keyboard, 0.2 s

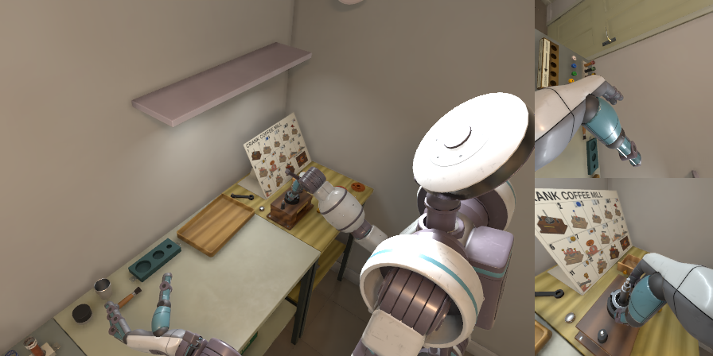R 167 1083 1230, -35 93 14, 41 2 91, 28, tips 21 24 153, 22 89 155, 9 56 78. L -266 750 476, -40 -11 91, 87 -36 34, 119, tips 21 14 152, 30 -130 154, 6 -130 154. Base. Camera 2001, 3 63 78, 100 -4 0

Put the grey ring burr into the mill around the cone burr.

R> f1 x14 thumb 1 -12 2 index -2 13 4 middle 0 0 1
